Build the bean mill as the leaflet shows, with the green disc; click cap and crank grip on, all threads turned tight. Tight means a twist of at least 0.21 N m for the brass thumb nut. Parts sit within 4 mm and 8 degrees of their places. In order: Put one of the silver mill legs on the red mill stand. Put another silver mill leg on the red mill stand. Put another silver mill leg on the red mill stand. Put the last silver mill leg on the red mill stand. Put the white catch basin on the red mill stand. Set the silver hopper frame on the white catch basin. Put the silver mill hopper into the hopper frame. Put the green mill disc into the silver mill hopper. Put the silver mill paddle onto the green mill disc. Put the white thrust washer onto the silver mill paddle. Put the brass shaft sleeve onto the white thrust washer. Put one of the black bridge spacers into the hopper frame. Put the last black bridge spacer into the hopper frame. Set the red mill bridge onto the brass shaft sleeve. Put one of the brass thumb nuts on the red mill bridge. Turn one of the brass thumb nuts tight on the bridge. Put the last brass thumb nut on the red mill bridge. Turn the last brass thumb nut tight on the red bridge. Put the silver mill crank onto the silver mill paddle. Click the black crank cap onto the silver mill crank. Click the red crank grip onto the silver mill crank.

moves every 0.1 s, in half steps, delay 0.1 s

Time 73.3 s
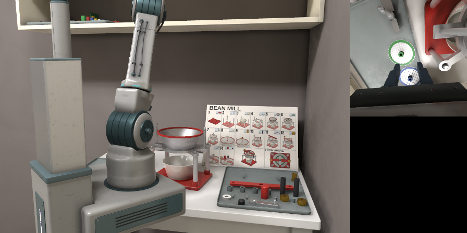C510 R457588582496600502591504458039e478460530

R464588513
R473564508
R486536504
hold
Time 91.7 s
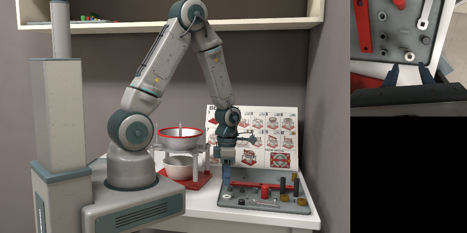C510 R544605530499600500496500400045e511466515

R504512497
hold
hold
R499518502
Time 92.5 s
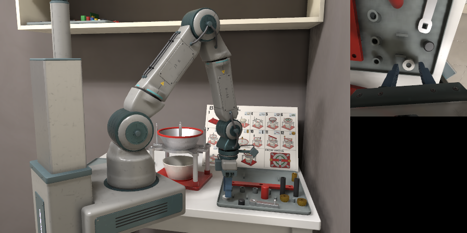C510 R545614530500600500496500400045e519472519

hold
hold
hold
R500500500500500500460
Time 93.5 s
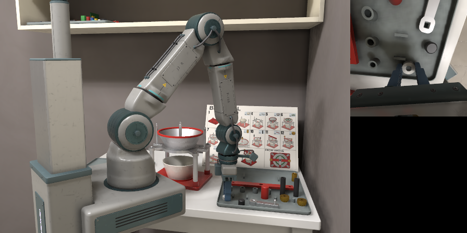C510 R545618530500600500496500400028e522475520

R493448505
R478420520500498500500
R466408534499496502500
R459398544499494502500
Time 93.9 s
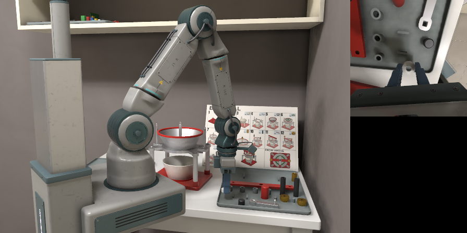C510 R543609531500600500496500400028e514468518

R454398544500494500500
R453400545500494500500
R452402547500494500500
R452404552499494502500
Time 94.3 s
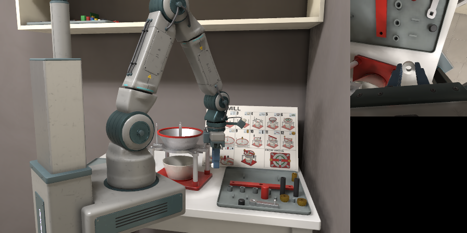C510 R534589540500600500500500400028e492457512

R449408557
R448414563501494503500
R445420568502494501500
R443428574500494500500
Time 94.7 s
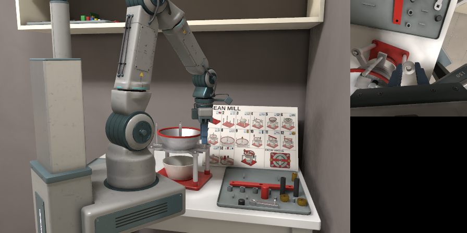C510 R524570551500600500504500400028e477453505

R441438582500494500500
R442450592
R444462593501494503500
R451482580
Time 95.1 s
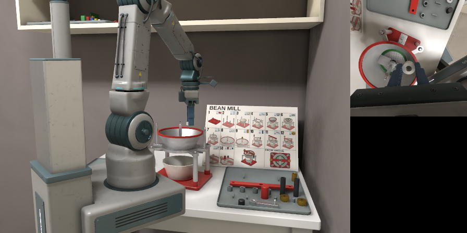C510 R513557567500600500507500400028e473452503

R462500559
R478506533
hold
hold
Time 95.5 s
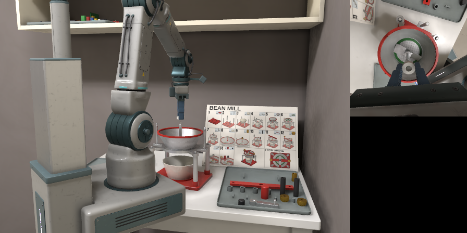C510 R505556580499600500509500400028e475453509

hold
hold
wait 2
R500504500
R500508500
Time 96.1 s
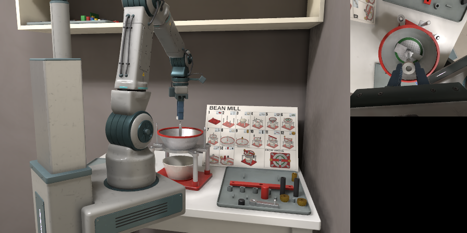C510 R505556580499600500509500400028e475453509

R502512501
R503512499
R501512498
R501512498501500498500
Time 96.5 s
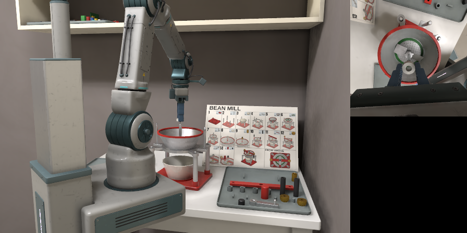C510 R505558580499600500509500400028e476454510

R500512500
R500512500
R500512500
R500512500
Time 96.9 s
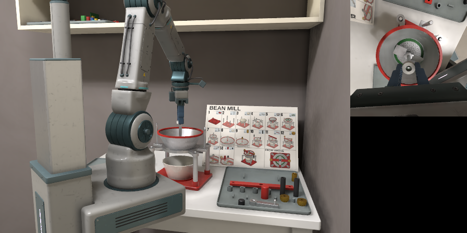C510 R505560580500600500509500400028e476454511

R500512500
R500512500
R500512500
R500512500
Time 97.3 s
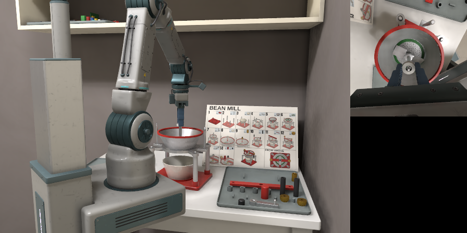C510 R505563580500600500509500400028e477454512

R500512500
R500508500
hold
hold
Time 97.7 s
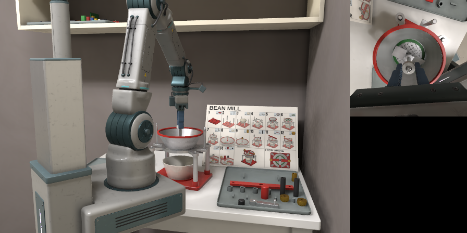C510 R505565580500600500509500400028e478455514

R500502500
R500516500
R500532500
R500544500
R500546500
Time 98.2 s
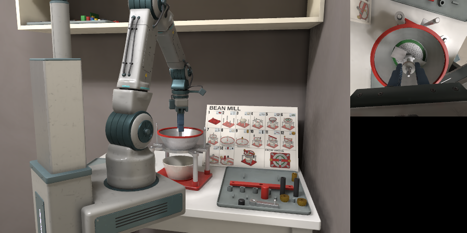C510 R505569580500600500509500400028e479455515

R501542498
R500534500
R500522500500500500500
hold
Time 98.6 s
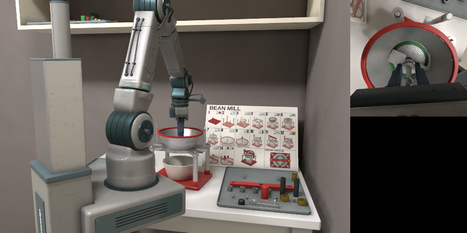C510 R505577580500600500509500400028e482457520

hold
hold
R501500498500500500510
hold
hold
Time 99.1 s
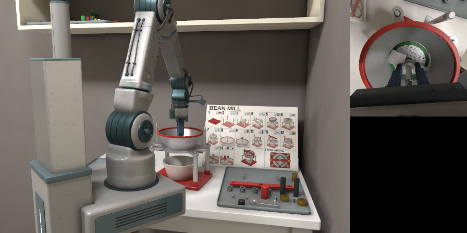C510 R505578580500600500510500400038e482457521

hold
R500486500
R500464500
R500440500
R498420499
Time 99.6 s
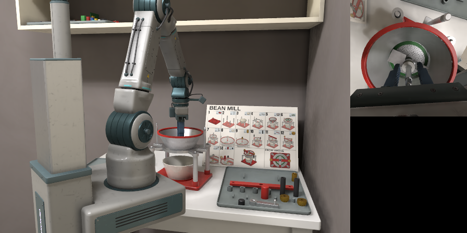C510 R505575580500600500509500400038e481456519

R506412501
R517416502500498500500
R545448506497496501500
R577494509497492501500
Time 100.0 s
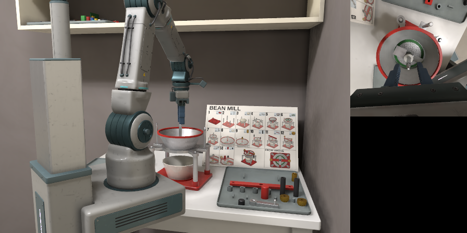C510 R507558580500600501510501400038e476454511

R602534513499490502500
R609550513500490500500
R607548512501490498500
R607548512501490498500
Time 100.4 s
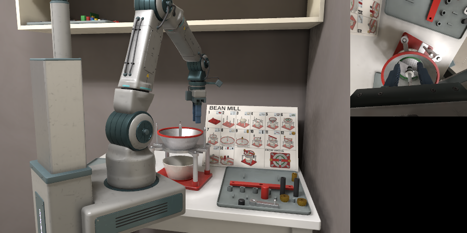C510 R524561582499600500516500401038e485457518

R607548512501490498500
R607548507500490500500
R606546504500490500500
R608548501501490498500
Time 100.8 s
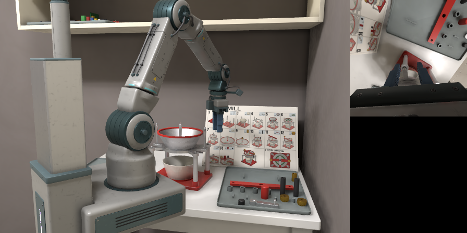C510 R545571584500600499523499403038e499464527

R607548498501488498500
R606548493501488498500
R605546490500490500500
R605548486500490500500
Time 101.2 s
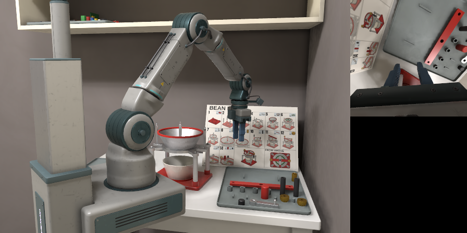C510 R567580584500600499530500405038e513474532

R606548484501490498500
R606548479501490498500
R605546477501490498500
R605546477501490498500
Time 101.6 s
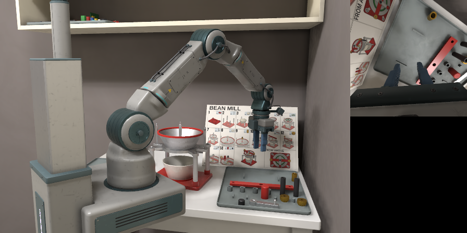C510 R588590580500600499537499407038e528487534

R604546476501490498500
R603548478500490500500
R588548479500492500500
R565552485501494498500
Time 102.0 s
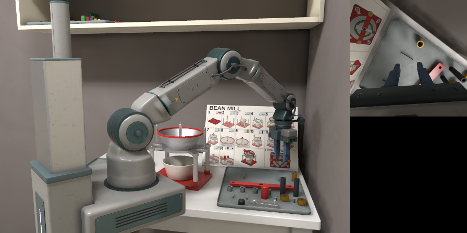C510 R608599575500600499543500410038e541503533

R533540493501496498500
R513522498
hold
R500498500
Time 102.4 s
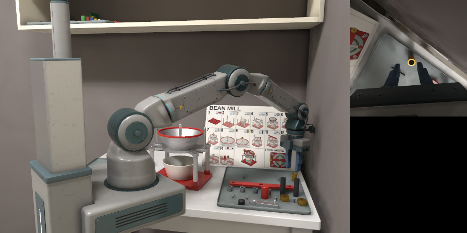C510 R617607573499600499546500411038e547515533

hold
hold
hold
R506518494500502500500
R510538490500504500500
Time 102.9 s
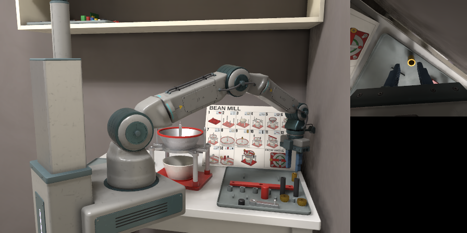C510 R617607573500600499546500411038e546515533

R510550490500504500500
R504542497
R500524500
hold
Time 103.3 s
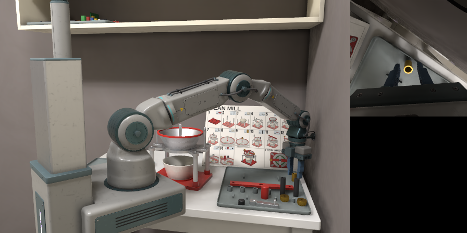C510 R619615571500600499544500410038e548520533

R500500500
hold
hold
R500500500500500500462
hold
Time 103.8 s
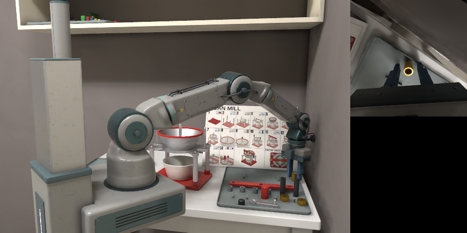C510 R619616572500600499544500410038e548520533

hold
hold
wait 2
R496476500
R483452502
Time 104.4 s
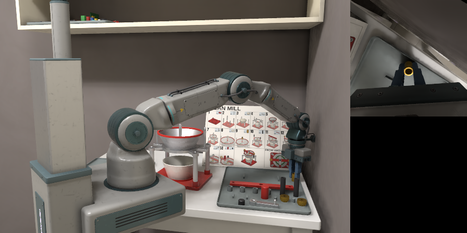C510 R619616572500600499544500410018e549521533

R452436506
R417440510
R397440511
R394440512
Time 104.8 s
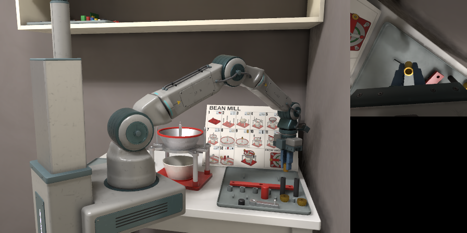C510 R608605573500600500544500410018e543506533

R394440512
R393442513e436416489
R393440513
R394440512
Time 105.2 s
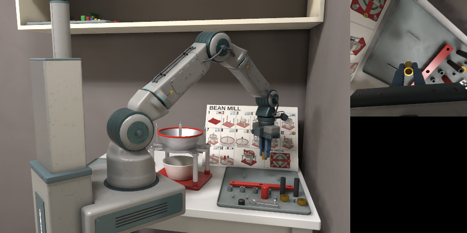C510 R586593576500600500544500410018e530487531

R395442510499502502500
R395442510
R395440510
R395440510
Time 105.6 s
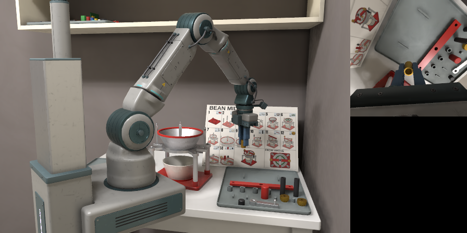C510 R566581578500600500543500410018e515473528

R395440510
R396442508
R393442504
R393442502
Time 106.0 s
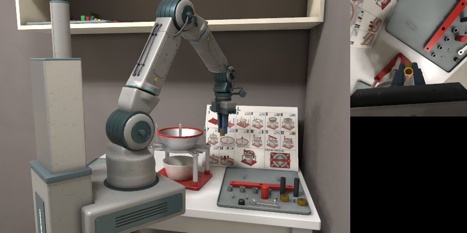C510 R545569580500600500543500410018e500463523

R393442502
R394444500
R394446500
R394452498
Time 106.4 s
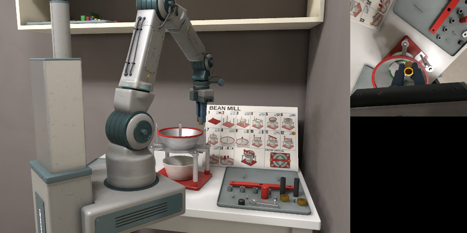C510 R523558580500600500543500410018e485456515

R408472499
R427494497
R458506498
hold
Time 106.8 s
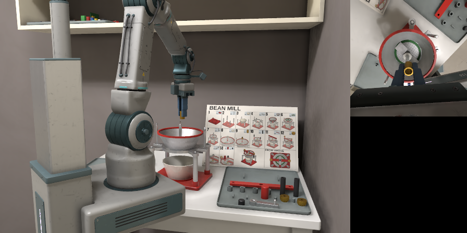C510 R506554580500600500543500410018e475453509

hold
hold
hold
hold
hold
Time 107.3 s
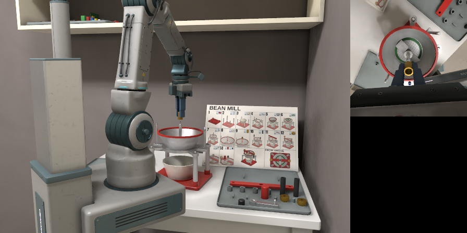C510 R505554580500600500543500410018e475453508

R500502500
R499506502
R499510502
R500512500
R500512500
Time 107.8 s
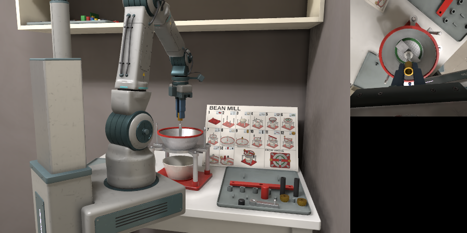C510 R505555580500600500543500410018e475453509

R500512500
R500512500
R500512500
R501512498
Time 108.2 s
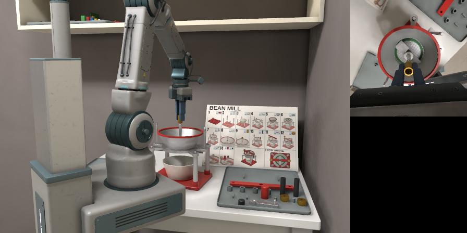C510 R505557580500600500543500410018e476454510

R500512500
R500512500
R500512500
R500512500
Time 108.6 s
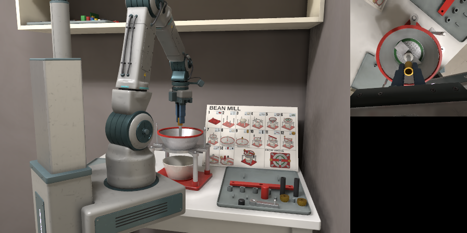C510 R505560580500600500543500410018e477454511

R500512500
R500510500
R501508498
hold
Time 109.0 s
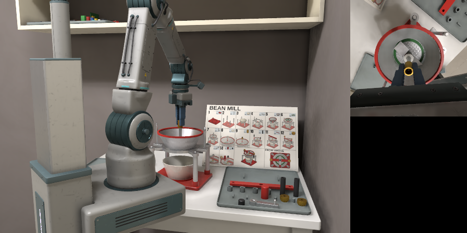C510 R505563580500600500543500410018e478454512

hold
hold
R500506500
R500518500
R500532500
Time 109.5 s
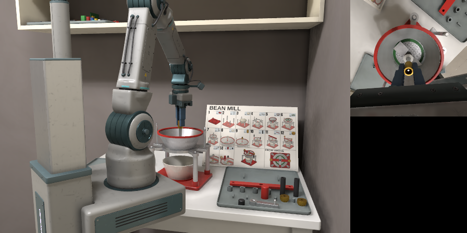C510 R505563580500600500543500410018e478454513

R500538500
R500536500
R498532499
R500522500
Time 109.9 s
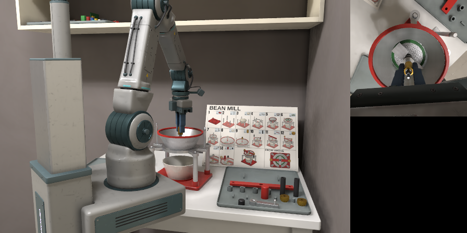C510 R505570580500600499543500410018e481456516

R500510500
hold
R500500500
hold
R500500500498500499512
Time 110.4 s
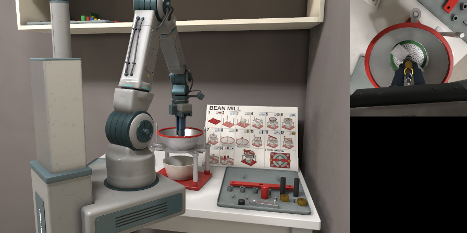C510 R505573580500600500543500410018e482456518

hold
R500496500
R500476500
R500452500
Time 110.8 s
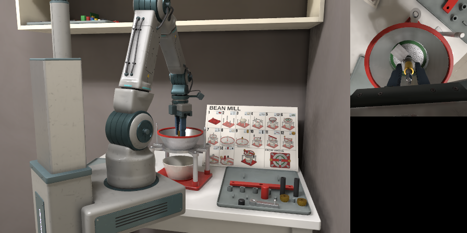C510 R505573580500600499543499410030e482456518

R500428500
R505418498
R537436490500502500500
R576464481500504500500
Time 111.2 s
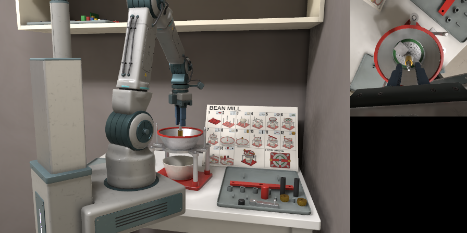C510 R505560580500600499543499410030e477454512

R604494471499506502500
R610512468500506500503
R607526462500506500500
R602536457500506500500
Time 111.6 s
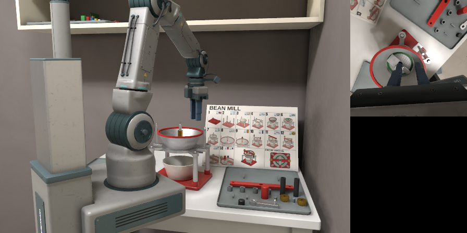C510 R523557575500600499540499408031e481454511

R599546451500506500500
R595550449501506498500
R593552448501506498500
R592552447501506498500
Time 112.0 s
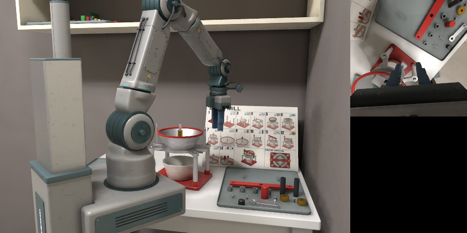C510 R543565566499600499537500407033e491457514

R592552447500506500500
R593550445500506500500
R593552445498506499500
R591552444499506497503
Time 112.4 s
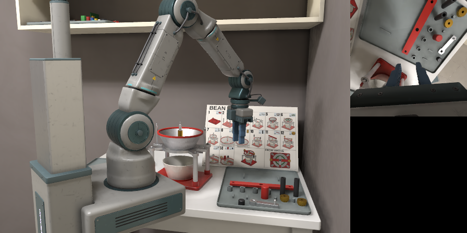C510 R561576555499600500533500406033e504462516

R592552447501506498500
R592554447
R590558450500504500500
R585562455
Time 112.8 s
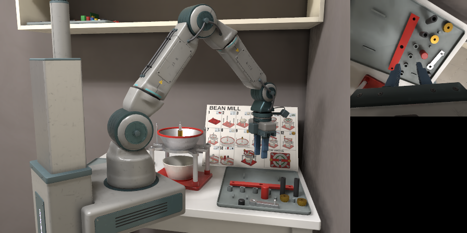C510 R577585545500600500529500404036e518470516

R572556466
R556546475
R532524487
R512508495
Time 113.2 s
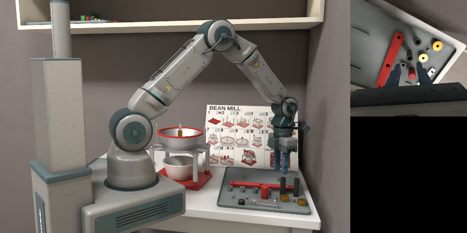C510 R594598536499600499528500404036e531481516

hold
hold
hold
hold
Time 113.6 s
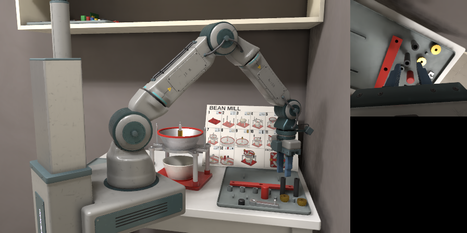C510 R595599536500600499528499404036e532482515

R498520504
R497540505500496500500
R497552505
R499544502
R500526500
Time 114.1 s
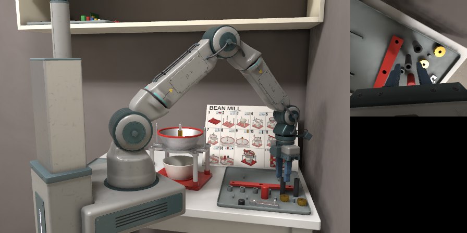C510 R595605536500600499530499405036e535485517

hold
R500500500
hold
hold
R500500500500500500464
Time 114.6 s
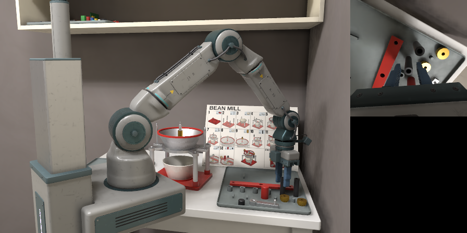C510 R595608536500600499530499405036e536487517

hold
hold
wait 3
R500474500
R492448502500502500500
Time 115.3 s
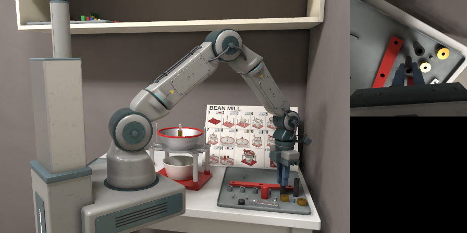C510 R595608536500600499530499405016e536487517

R462428512501508498500
R428430521500514500500
R405430529500518500500
R400432531499518502500
